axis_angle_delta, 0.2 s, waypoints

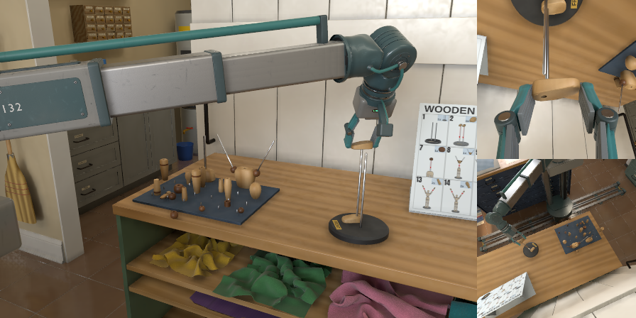R 691 -551 231, 45 25 -86, -48 88 1, 46. Base. Camera -228 -732 474, 84 45 -30, 47 -88 -2

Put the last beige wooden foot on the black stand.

position: 0.0 0.1 -0.9; rotation: -0.17 -0.87 0.46 1.1; gripper: 3.7
